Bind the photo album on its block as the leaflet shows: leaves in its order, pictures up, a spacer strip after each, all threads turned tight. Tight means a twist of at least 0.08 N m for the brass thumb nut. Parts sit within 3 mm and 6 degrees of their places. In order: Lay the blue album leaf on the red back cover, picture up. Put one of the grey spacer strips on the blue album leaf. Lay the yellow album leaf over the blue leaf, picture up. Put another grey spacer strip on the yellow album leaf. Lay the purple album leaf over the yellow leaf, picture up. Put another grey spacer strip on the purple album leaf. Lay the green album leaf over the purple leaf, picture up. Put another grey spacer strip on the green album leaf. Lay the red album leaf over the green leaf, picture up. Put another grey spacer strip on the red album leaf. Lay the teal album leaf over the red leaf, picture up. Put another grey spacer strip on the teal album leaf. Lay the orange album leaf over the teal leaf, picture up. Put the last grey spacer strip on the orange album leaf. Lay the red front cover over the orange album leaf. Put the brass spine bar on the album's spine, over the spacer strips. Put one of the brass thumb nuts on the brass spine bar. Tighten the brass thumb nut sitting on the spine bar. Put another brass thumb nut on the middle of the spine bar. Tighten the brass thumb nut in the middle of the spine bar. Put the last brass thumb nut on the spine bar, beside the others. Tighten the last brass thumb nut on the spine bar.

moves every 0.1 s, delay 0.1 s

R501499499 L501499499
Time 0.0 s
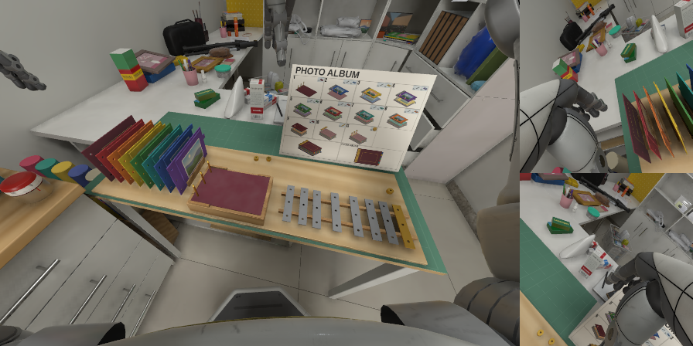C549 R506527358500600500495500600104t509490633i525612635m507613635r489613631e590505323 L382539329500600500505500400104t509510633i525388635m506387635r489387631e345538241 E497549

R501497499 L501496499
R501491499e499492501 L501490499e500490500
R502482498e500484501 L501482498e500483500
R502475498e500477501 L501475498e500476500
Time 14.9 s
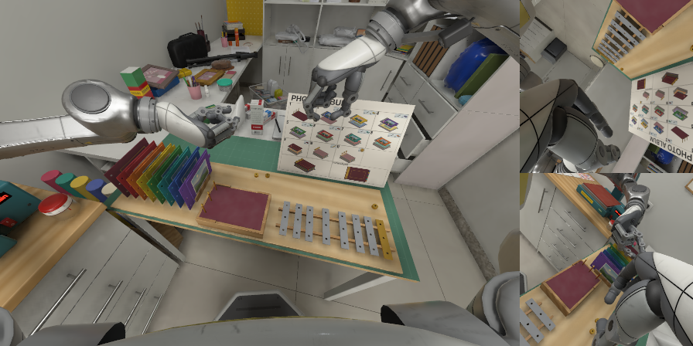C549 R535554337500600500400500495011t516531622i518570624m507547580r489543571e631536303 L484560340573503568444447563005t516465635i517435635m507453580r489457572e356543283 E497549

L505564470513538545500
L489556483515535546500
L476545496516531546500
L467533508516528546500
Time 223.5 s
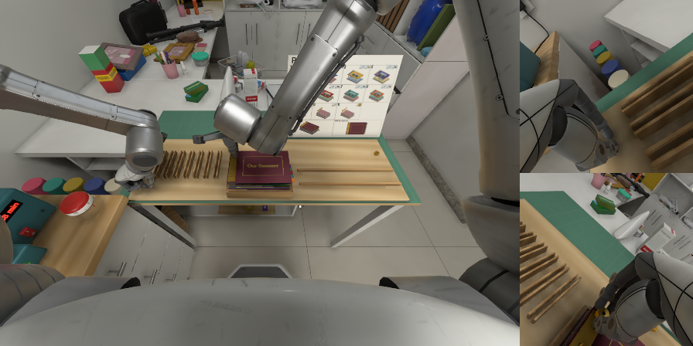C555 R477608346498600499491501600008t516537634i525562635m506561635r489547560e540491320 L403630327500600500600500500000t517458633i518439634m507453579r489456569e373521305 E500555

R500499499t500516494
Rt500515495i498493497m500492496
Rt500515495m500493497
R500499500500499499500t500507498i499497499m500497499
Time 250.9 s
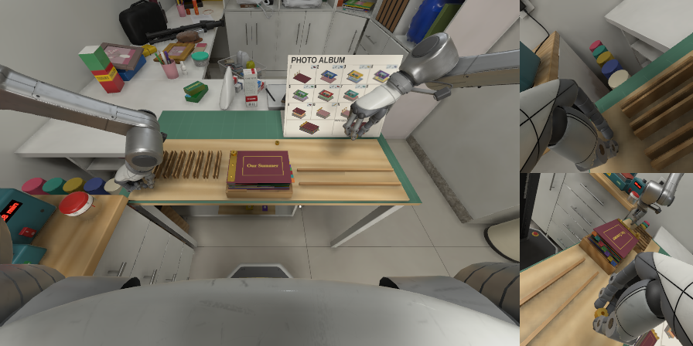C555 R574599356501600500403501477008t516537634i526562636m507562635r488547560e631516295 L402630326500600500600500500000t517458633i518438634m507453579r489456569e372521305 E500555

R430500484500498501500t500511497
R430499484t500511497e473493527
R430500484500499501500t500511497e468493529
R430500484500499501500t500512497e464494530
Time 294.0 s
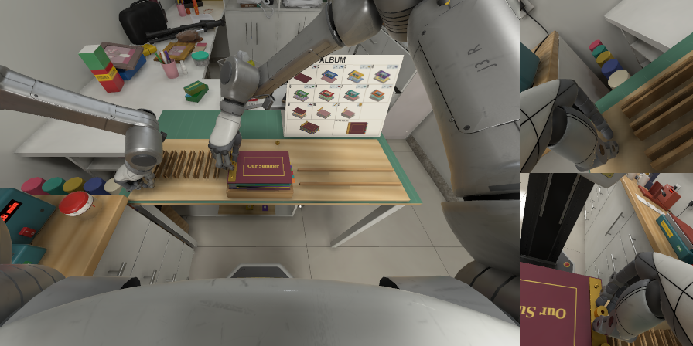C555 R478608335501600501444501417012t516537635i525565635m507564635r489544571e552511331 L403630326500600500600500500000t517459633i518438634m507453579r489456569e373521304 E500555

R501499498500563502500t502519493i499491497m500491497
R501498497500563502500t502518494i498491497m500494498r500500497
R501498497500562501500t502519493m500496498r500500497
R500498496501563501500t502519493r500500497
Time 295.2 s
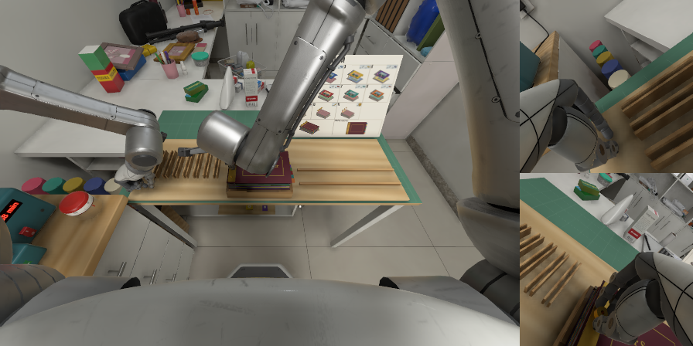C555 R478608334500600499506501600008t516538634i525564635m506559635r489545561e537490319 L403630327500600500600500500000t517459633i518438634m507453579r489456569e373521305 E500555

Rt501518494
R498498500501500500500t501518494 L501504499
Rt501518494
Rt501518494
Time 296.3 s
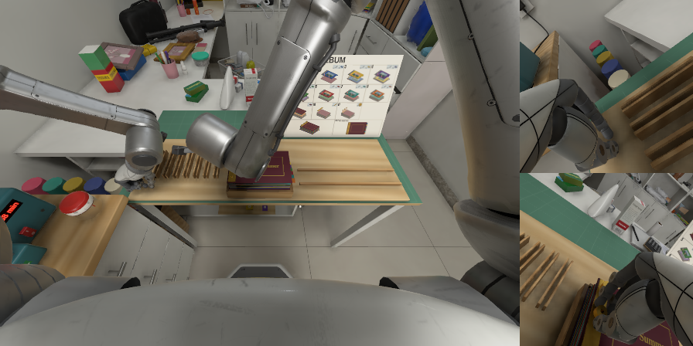C555 R479608334501600500513500599007t517539634i527565636m506559634r489546560e532490317 L403630327500600500600500500000t517459633i518438634m507453579r489456569e373521304 E500555

Rt500517494i497489496
Rt500517494
Rt500517494
Rt500517494m500498499
Rt500517494
Rt500517494
Rt500517494
Rt500511496i499493497m500499499
R499499500500499500500t500503500i500498500m500499500
R497498500500497500500t500499500i500501500m500501500
R497498500500494500500
R498499500500488501500t500500499i500501500m500501500
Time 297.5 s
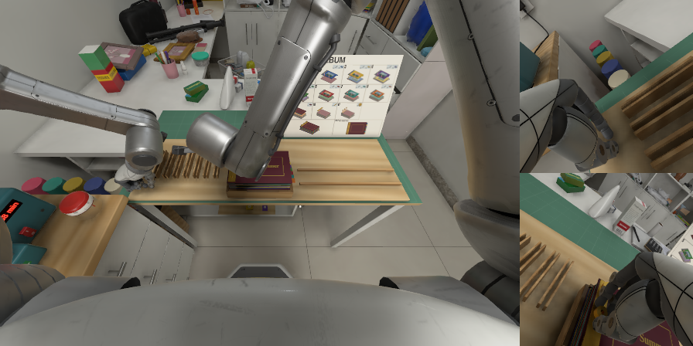C555 R478608334501600500511500599009t516537635i526565636m506559634r489546560e532490317 L403630327500600500600500500000t517459633i518438634m507453579r489456569e373521304 E500555

R499499500500475501500t500500499i500501500m500501500
R499499500500461500500t500498500i500504500m500504500e541507514
R500499500500449500500t499496500m501508500r500499504
R501499499499441501500i500502500m501509500r500499506e564516515
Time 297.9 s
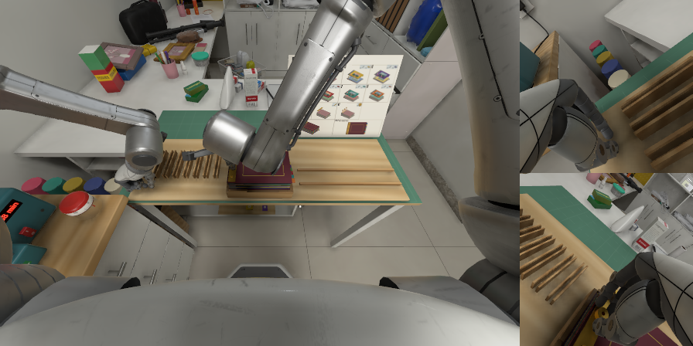C555 R478607335501600500478500598013t516535634i526567636m506562635r489546560e542491320 L403630327500600500600500500000t517459633i518438634m507453579r489456569e373521304 E500555

R502500500499438501500r500499507
R503500500499438501500t500500499m500502501r500499506
R502500500499438501500t500501500m500499501r500499505
R502500500499437501500m500498500
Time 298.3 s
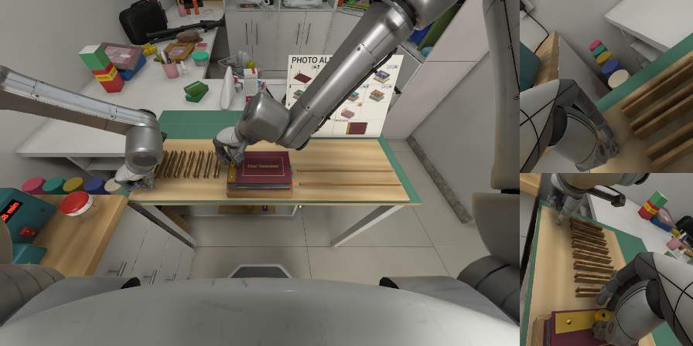C555 R477608334501600501412501548022t515532634i526569636m507570635r489545568e564497325 L403630327500600500600500500000t517459633i518438634m507453579r489456569e373521304 E500555

R502500501498437501500e500521510
R501499501498437500500
R501500501498437500500
R499499500499437499500
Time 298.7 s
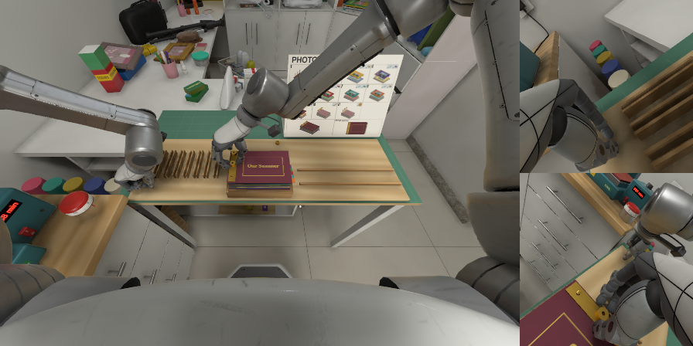C555 R478607335500600501408501462020t516533634i526569636m507568635r489544571e565504328 L403630326500600500600500500000t517459633i518438634m507453579r489456569e373521304 E500555

R500500500499438499500
R499499500499438499500
R499500500499438499500
R498499499499445498500
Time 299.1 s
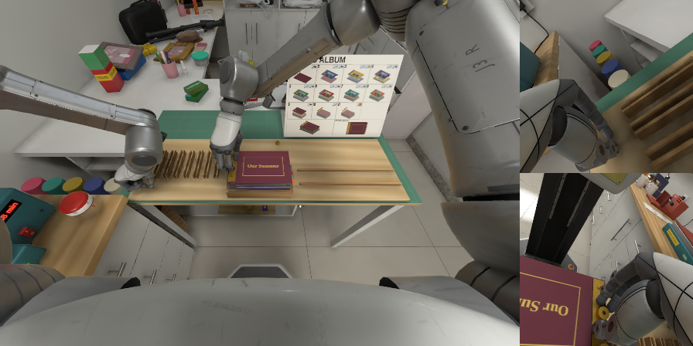C555 R478607335499600501472501404020t516533634i526569636m507568635r489544571e548512331 L403630326500600500600500500000t517459633i518438634m507453579r489456569e373521304 E500555

R498499499499467498500
R499499499
hold
hold
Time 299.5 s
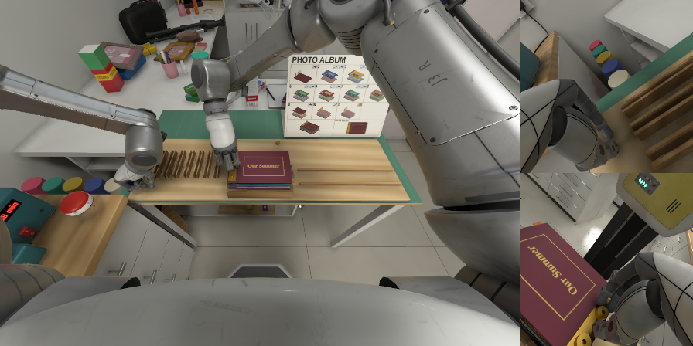C555 R478607335500600499522499402020t516533634i526569636m507568635r489544571e536516331 L403630326500600500600500500000t517459633i518438634m507453579r489456569e373521304 E500555

Rt500502500i500496500m500498500
R500499498501502500500t501505500i500494500m500495500
R500500498501505500500i500494500
R501499499500509500500t501505500i500493500m500495500e505499501
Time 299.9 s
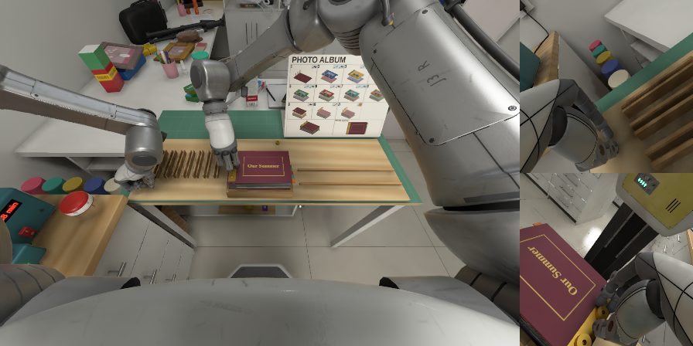C555 R478607335500600500521500402016t516535634i526566636m507567635r489544571e536515330 L403630326500600500600500500000t517459633i518438634m507453579r489456569e373521304 E500555

R501500499500521500500t500500499i500498499m500495500
R501500499500535500500m500495500
R502500500500546501500t501510497i498493497m500497498
R502499500500552501500t502521494i498489497m500495497r500500497e545487500 L500505499
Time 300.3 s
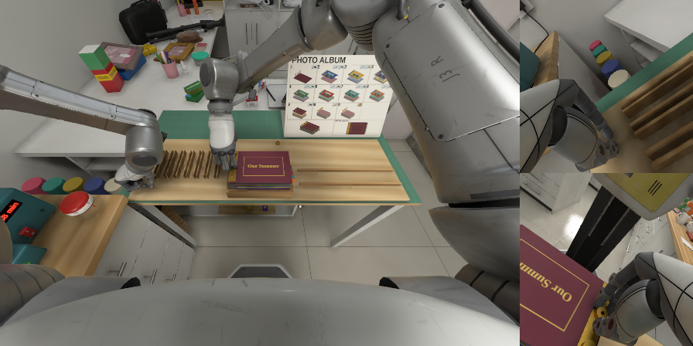C555 R478608335501600500493500400011t516535634i526563636m507561636r489544571e542514331 L403630326500600500600500500000t517459633i518438634m507453579r489456569e373521304 E500555

R502499500500555501500t503528490i497486495m499491494
R502499499501556501500t503526490i497486495r500500497 L500504498
R501499498501556501500t503525490i496486495m499490495r500500497
R501499498500555501500t503525490r500500497
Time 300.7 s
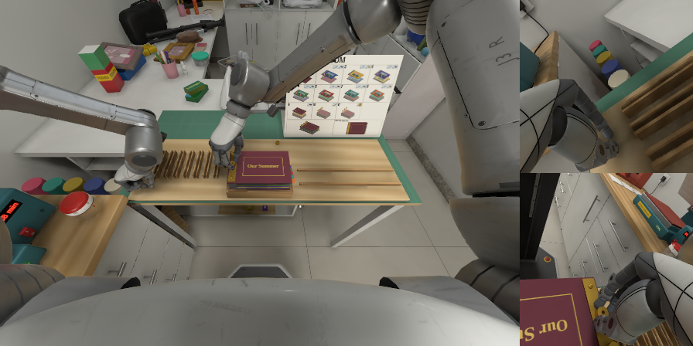C555 R478608335501600500426501433007t517539634i527562636m506561634r489544568e559508330 L403630326500600500600500500000t517459633i518438634m507453579r489456569e373521304 E500555

R501499498500552502500t503525490r500500497
R501499498501548501500t502525490r500501497 L500505499
R500499498501545501500t502525490r500501497
R500499498501543500500t502525490i497485494r500501497
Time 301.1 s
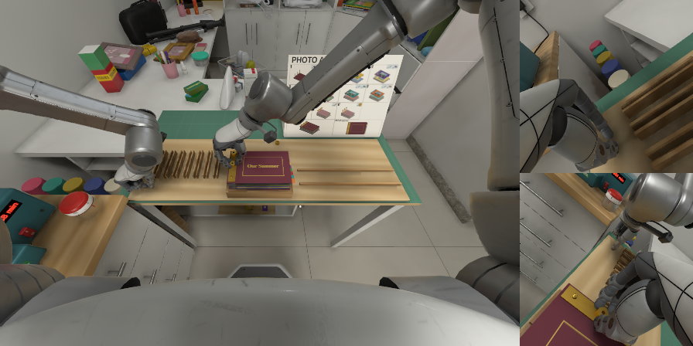C555 R478608334501600500400501500007t517539634i526562636m506561634r489544564e568501326 L403630326500600500600500500000t517459633i518438634m507453579r489456569e372521304 E500555

R500499498501540500500t502525490r500501497
R500499498501537500500t502525490
R500499498501533500500t502525490r499501499e478492497
R500499498501528500500t502525490 L500504498
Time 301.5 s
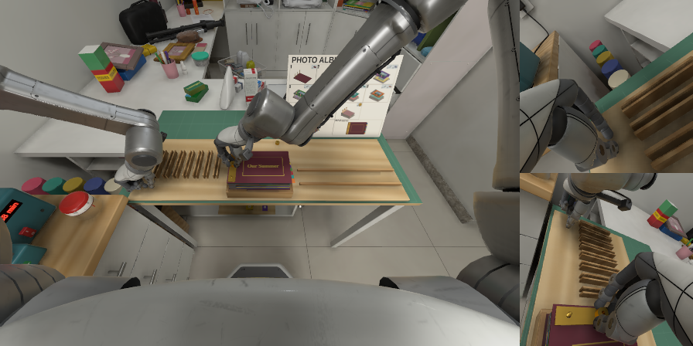C555 R478608334500600499416500554007t517539634i526562636m506561634r489546561e564498325 L403630327500600500600500500000t517459633i518438634m507453579r489456569e373521304 E500555

R500499498501517500500t502525490
R500499499t502525490
R500499499t501525490
Rt501522492i497487495m500492496
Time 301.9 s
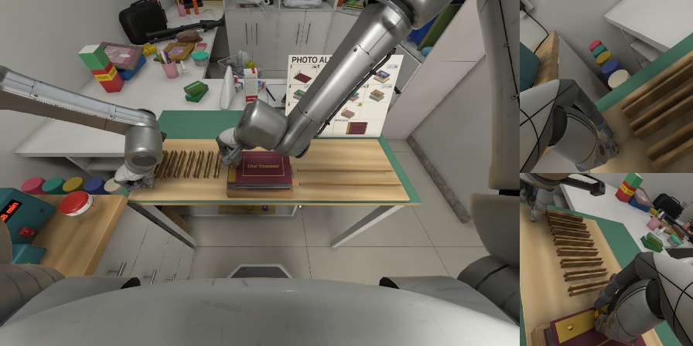C555 R478608334500600500433500574006t517539634i526562636m506561635r488546560e559496324 L403630326500600500600500500000t517459633i518438634m507453579r489456569e373521304 E500555

Rt500514495i498492497m500496498
R500499499500498499500t500505499i499497499m500498499
R500498499500496499500t500499500i501500500m500500499
R500498499500495500500i500501500m500501500
R500498499500494500500
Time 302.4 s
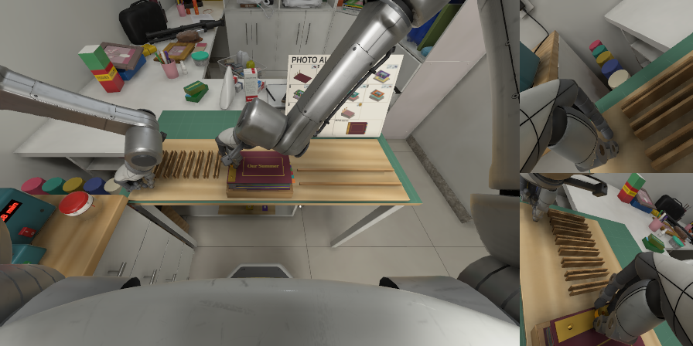C555 R478607334501600500431500572009t516537635i526563636m506562635r488546560e558495324 L403630326500600500600500500000t517459633i518438634m507453579r489456569e373521304 E500555

R500498499500494500500t500500499i499501500m500501500
R501498499500495500500t500498500i500503500m500503500
R501499499500497501500t499494500i500507500m500507500r500499503
Ri500506499m501508500r501498506
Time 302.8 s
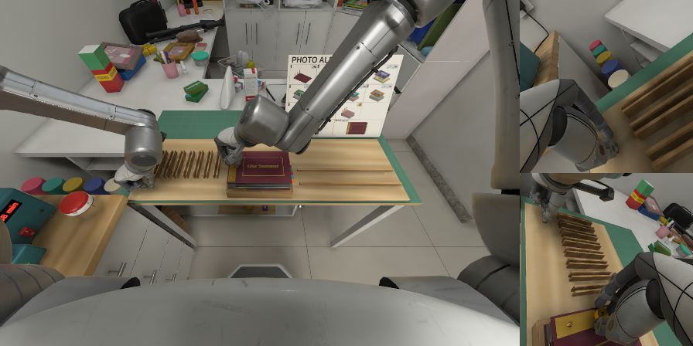C555 R478607334501600500425500567012t516536634i526565636m506564635r488546560e561495324 L403630326500600500600500500000t517459633i518438634m507453579r489456569e373521304 E500555

Rt500497500i500503499m501505500r501497507
Rm501501500r501498507
hold
Rr500500503
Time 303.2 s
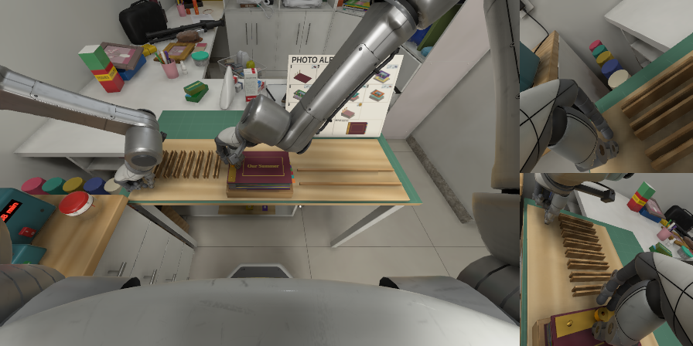C555 R478607334500600500425500566023t515531634i526570635m507571635r489543568e562496324 L403630326500600500600500500000t517459633i518438634m507453579r489456569e373521304 E500555

hold
R501500500
Rr500500501
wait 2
R500500499500499500500t500501500
R500501499500497500500t500506499i499498500m500498500r500500499
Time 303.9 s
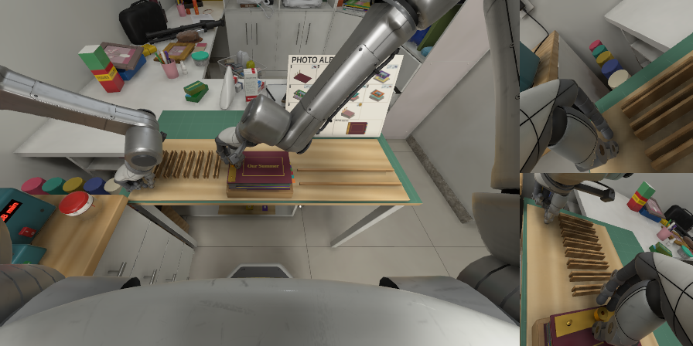C555 R478607334500600500425500566022t515531634i526570635m507570635r490543571e562496324 L403630326500600500600500500000t517459633i518438634m507453579r489456569e373521304 E500555

R500501499500495500500t500501500i500499500m500499500r500501500
R501500500500491500500t500503500i500499500
R501499500500478500500t500498500r500500501
R501499500500465500500
